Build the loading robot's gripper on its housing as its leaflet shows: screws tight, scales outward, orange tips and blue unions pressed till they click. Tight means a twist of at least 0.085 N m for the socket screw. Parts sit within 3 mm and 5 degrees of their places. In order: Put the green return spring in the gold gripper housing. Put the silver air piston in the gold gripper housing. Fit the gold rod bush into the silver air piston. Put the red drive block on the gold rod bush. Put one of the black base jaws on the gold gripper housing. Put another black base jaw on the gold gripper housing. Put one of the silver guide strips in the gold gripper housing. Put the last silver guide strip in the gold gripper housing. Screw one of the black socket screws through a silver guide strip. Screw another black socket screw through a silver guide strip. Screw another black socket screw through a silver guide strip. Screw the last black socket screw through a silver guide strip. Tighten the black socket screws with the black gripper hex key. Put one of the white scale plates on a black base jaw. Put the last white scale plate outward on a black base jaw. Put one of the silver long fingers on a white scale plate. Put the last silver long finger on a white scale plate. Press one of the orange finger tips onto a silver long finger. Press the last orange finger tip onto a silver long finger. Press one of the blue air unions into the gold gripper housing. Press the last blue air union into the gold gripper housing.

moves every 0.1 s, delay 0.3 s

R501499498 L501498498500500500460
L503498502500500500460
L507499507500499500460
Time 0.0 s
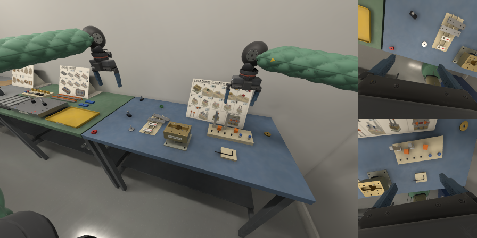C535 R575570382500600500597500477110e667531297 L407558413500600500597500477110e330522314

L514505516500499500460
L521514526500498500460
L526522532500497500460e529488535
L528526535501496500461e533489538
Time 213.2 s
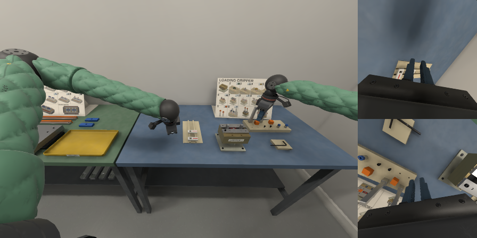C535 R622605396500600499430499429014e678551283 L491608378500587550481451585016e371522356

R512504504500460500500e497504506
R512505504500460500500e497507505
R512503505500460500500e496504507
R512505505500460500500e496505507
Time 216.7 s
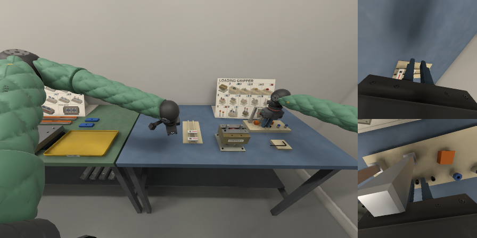C535 R645627406500600500600500498018e677560284 L491609378500587550482451585016e371522356

R499498500500500500482
hold
R499498499
hold
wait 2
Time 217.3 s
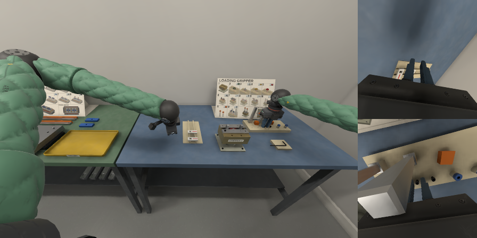C535 R645628406500600500600500498018e677560284 L491609378500587550482451585016e371522356

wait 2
R499491499
R498482499
R493469498500498500500
R486461495500497500500
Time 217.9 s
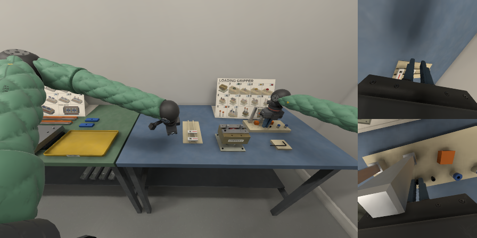C535 R645628406500600500600500498008e677560284 L491609378500587550482451585016e371522356

R471462491500494499500
R458467487500491500500
R451474486500489500500
R449476486499488500500e492491513
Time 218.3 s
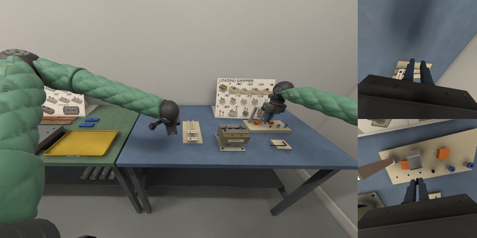C535 R641614405500600500600500501008e678556283 L491609378500587550482451585016e370522356

R449480486499488500500e490491516
R448482485500487500500
R448484484500487501500
R447483484499487501500
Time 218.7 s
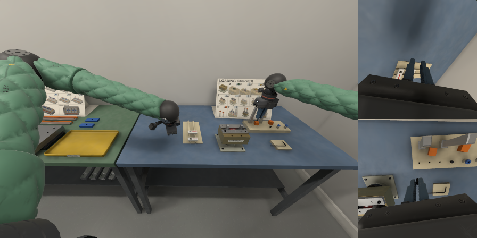C535 R620603399501600500598499518008e677552285 L491609378500587550482451585016e371523356

R448486485499487500500
R447487485500487500500
R445489484500488500500e482496525
R448493484500489500500e482495524
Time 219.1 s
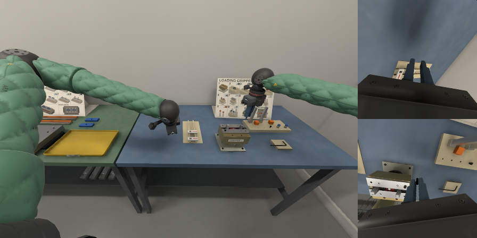C535 R600597394500600500594500535008e673548291 L491608378500587550481451585016e371522356

R451498485500490501500e481499524
R456504487500492501500
R472508491500495500500
R488511495
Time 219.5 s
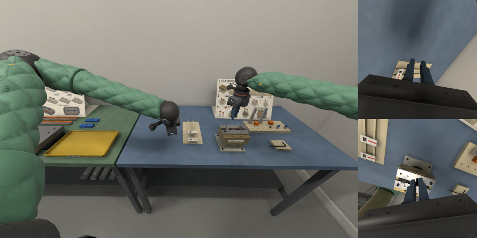C535 R577594387501600500586499552008e667546299 L491610378501587550481451585016e371523356

R498507498500499501500
hold
hold
hold
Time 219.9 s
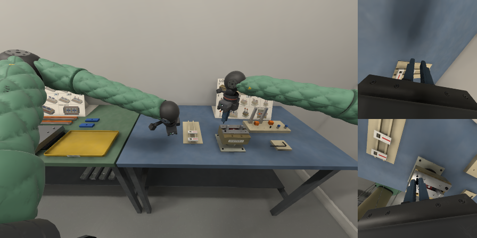C535 R564598384501600500581499559008e663547305 L491610378501587550481451585016e371522356

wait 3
R501499498
hold
hold
R500499499
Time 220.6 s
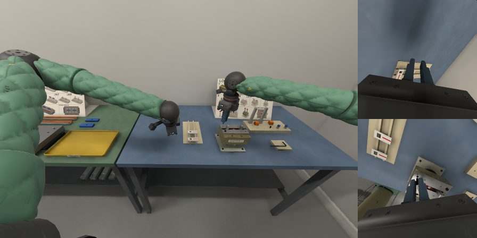C535 R564598384500600500581500559008e662548305 L491609378501587550481451585016e371523356

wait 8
R500504499
R500510499
R500509499
R501505499
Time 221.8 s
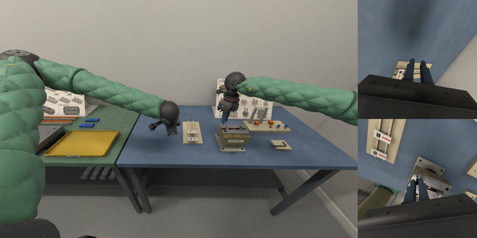C535 R564598384500600500581500559008e663548305 L491609378501587550481451585016e371522356

R501503498
R500503498
R500501499
R500500499
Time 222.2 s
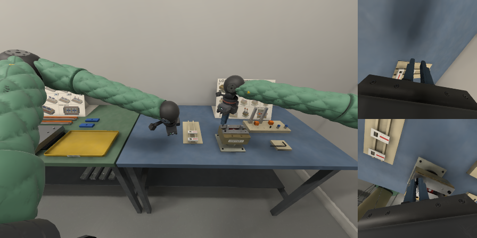C535 R564602384500600500581500559008e663550305 L491610378501587550481451585016e371522356

hold
hold
R500504499
R500509499
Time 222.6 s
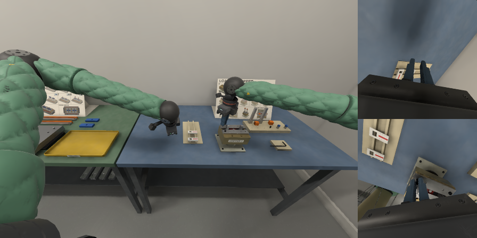C535 R564604384500600500581500559008e663551305 L491609378501587550481451585016e371523356

R500507499
R500502499500500500500
hold
hold
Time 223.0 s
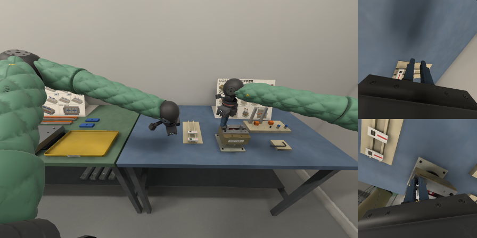C535 R564606384500600500581500559008e663552305 L491609378501587550481451585016e371523356

R500501499500523500500
R500501499500545500500e496500504
R500501499500553500500
R500500499500552500500
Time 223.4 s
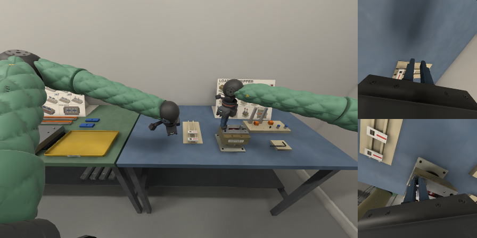C535 R564606384500600500583500555008e663552306 L491610379501587550481451585016e371523357

R500500499501553500500
R500500499501553500500e498501503
R500500499500554500500
R500500499500553500500
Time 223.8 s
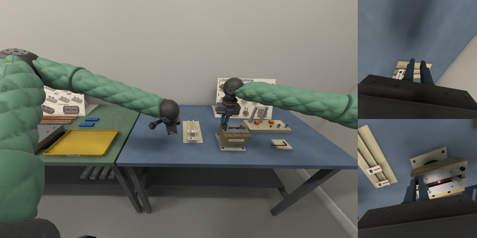C535 R564605384500600500598500480008e663550306 L491608379501587550481451585016e371522356

R500500499501553500500e497502503
R500500499501554500500
R500500499500553500500
R500500499500554500500e497499503
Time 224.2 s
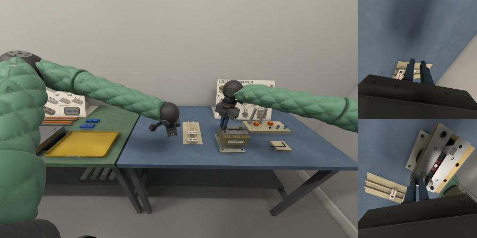C535 R564607384500600499561499421008e663552306 L491611378500587550481451585016e371523357

R500500499501553500500
R500500499501552500500
R500500499500553500500
R500500499500554500500
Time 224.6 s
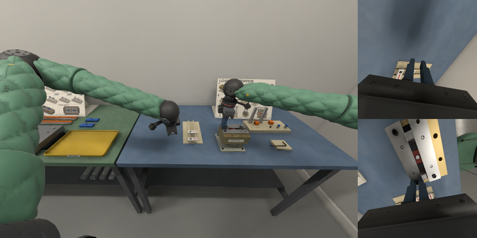C535 R564606384500600499483499401008e663549305 L491609379501587550481451585016e371522356

R500500499501554500500e496499504
R500500499501554500500
R500500499500553500500
R500500499500552500500
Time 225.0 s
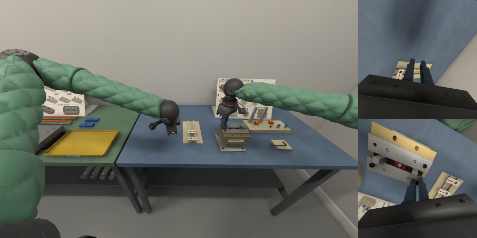C535 R564605384499600500412499452008e663549305 L491609379501587550481451585016e371522356

R500500499500553500500e496499504
R500500499500553500500
R500500499500554499500
R500500499500553499500
